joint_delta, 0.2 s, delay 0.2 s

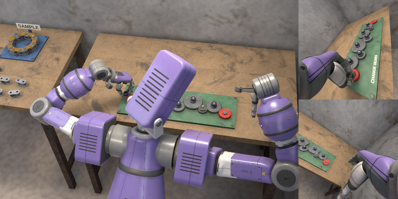R joints 84 102 8 118 111 -102 30, 320 -364 307, 0 0 -100, 100 0 0, 96, tips 15 -12 123, 21 106 124, 4 106 125, -13 107 122. L joints 86 71 -35 128 85 -75 10, 455 214 81, 0 0 -100, -76 65 0, 17, tips 15 -29 124, 24 -61 126, 6 -62 125, -10 -42 57. Torso joints 298. Base. Camera -677 -318 1390, 63 23 -74, 28 -96 -6

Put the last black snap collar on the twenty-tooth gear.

R501499499500500499500500 L596276419397482427396485t501486496i499509497m500505498r499499499 B500500500
